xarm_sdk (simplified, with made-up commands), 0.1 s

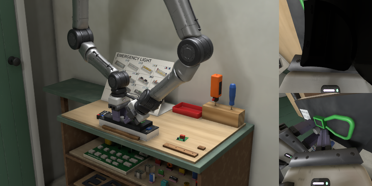R 38 -68 82, -12 70 -70, 12 -69 -71, 0. L 33 -15 83, 0 0 -100, -99 -17 0, 38. Base. Camera -922 -1266 737, 62 72 -33, 76 -65 -1
right.set_servo_cartesian([38.0, -68.5, 81.6, -134.7, -0.1, 10.0])
right.set_gripper_position(0)
left.set_servo_cartesian([32.6, -15.2, 83.3, 179.9, 0.0, -80.2])
left.set_gripper_position(348)
base.move(0.0, 0.0, 0.0)

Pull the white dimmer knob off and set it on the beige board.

right.set_servo_cartesian([37.9, -67.5, 78.8, -134.9, 0.0, 10.1])
left.set_servo_cartesian([32.6, -14.3, 83.2, 179.9, -0.2, -80.1])
left.set_gripper_position(4)
base.move(0.0, -0.1, 0.0)
